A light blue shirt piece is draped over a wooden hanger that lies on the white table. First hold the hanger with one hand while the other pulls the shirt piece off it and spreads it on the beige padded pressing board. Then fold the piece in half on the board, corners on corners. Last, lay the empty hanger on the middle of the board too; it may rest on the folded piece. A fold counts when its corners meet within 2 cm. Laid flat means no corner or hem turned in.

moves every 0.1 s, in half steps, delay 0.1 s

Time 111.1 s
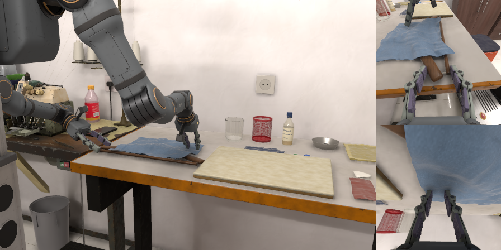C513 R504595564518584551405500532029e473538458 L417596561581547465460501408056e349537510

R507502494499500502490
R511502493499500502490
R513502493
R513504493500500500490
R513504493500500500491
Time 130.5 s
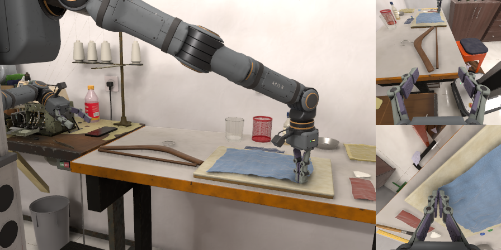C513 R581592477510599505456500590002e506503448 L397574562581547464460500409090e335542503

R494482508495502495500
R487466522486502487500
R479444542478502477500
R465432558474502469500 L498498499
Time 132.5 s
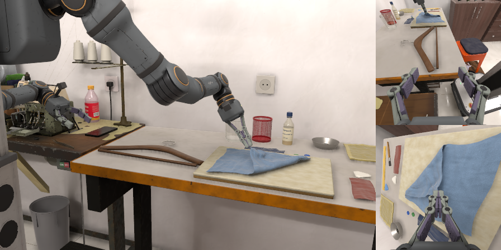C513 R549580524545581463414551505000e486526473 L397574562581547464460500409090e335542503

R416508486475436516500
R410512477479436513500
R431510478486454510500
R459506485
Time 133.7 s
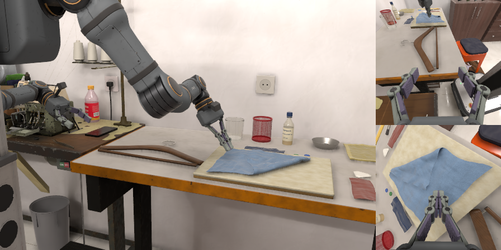C513 R534583521549583473414540468002e482532458 L397574562581547464460500409090e335542503

R531500499547550513500
R533498498547552513510
R533498498549552515500
R533496500548552513503
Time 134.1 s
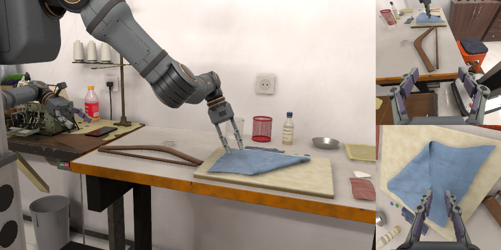C513 R539584521537591483407538503029e491524454 L397574562581547464460500408090e335542503

R533498500549554515500
R533496500548554513500
R533498500549552515500
R533498498548552513504
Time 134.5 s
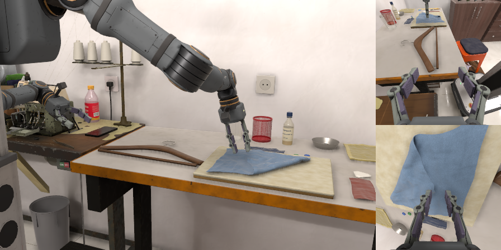C513 R545584521527596500412525540032e499514448 L397574562581547464460500409090e335542503

R529500499547550513500
R525502500544546512500
R518510500531534509500
R514518499519520503500
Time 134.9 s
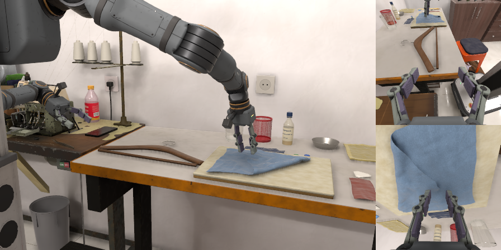C513 R550584521522596518426505567036e505502442 L397574562581547464460500409090e335542503

R508526498
R503530497502502500489
R502522493
R504510491500498500477
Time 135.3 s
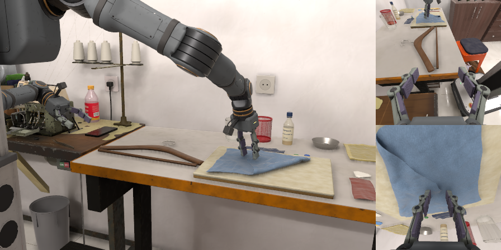C513 R552589521522595522430500571036e504504442 L397574562581547464460500408090e335542503

R507500486
R509496485500500500475
R511498485
R511498487
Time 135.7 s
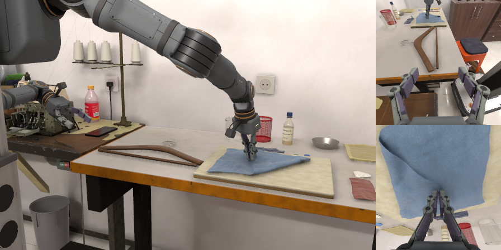C513 R553590520522595522429500571002e503505442 L397574562581547464460500409090e335542503

R508498490
R502496493
hold
hold
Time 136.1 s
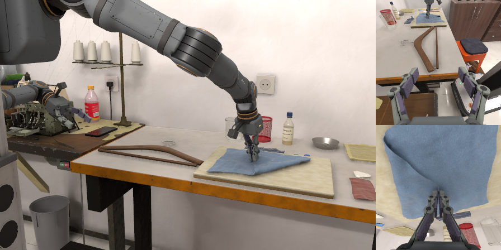C513 R555590518522595521430500571002e504504441 L397574562581547464460500408090e335542503

hold
R493488498493496489500
R487478499485492481500
R482466500474484469500
R476462502466478463500
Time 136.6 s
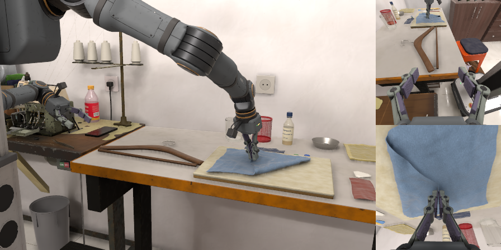C513 R554589518525595519428505570002e504503441 L398574562581547464460500409090e335542503

R475462506461472460500
R476466510458466463500
R474470513457462469500
R472478511455458476500
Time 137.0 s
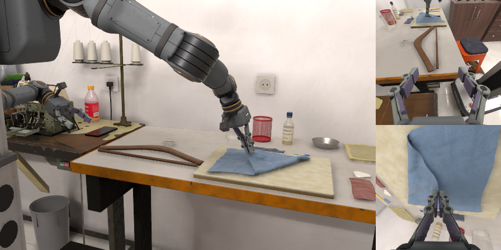C513 R551584519543590506423533555002e502508442 L397574562581547464460500409090e335542503

R465484509456454480500
R458492504457452484500
R448498498458450488500
R438502492460450489500
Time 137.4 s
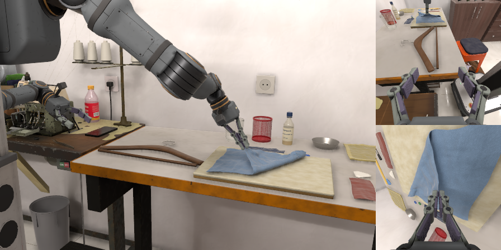C513 R545581521555584496418554519001e494520445 L397574562581547464460500408090e335542503

R430506484461448491500
R426512475463448493500
R424516467468452494500
R426518458472458495500
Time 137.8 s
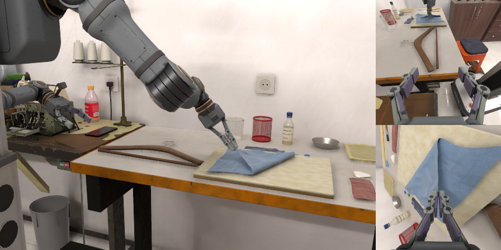C513 R535582519560580494420559487001e489525443 L397574562581547464460500409090e335542503

R432518449478466493500
R441518443482474494500
R452518446488482495500
R464514453
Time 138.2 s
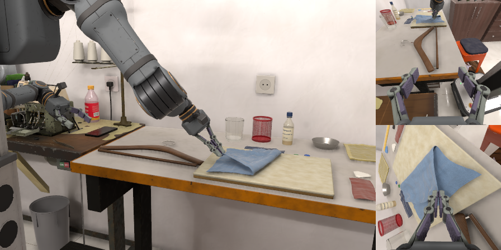C513 R524585512564577497428558462001e483527434 L397574562581547464460500409090e335542503

R478508470
R490502484500498498500
hold
hold
